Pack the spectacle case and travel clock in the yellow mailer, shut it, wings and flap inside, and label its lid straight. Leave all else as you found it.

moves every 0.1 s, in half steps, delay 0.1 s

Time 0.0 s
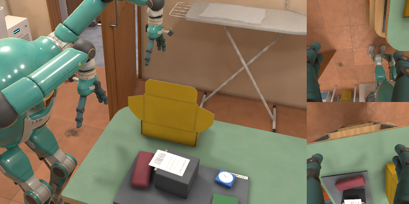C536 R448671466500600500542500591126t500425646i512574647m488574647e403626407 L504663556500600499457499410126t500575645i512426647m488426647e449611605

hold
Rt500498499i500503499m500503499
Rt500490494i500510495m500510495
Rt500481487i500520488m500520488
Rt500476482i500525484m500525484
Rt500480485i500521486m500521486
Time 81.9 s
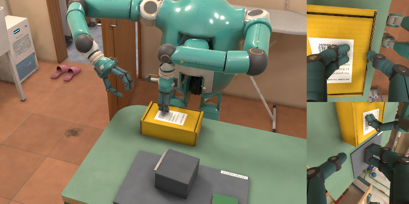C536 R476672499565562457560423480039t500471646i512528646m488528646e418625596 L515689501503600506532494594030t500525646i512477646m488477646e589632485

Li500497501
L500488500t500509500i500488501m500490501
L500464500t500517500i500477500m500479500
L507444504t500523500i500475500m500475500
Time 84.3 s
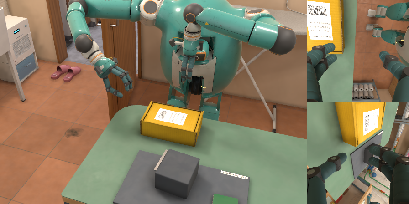C536 R476672499565562457560423480039t500471646i512528646m488528646e418625596 L537657512503600506532493594080t500549646i512451647m488452647e606611484

hold
hold
hold
hold
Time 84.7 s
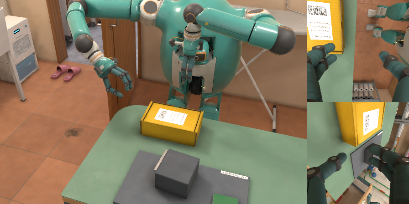C536 R476672499565562457560423480039t500471646i512528646m488528646e418625596 L537657512503600506532493594080t500549646i512451647m488452647e606611484

done
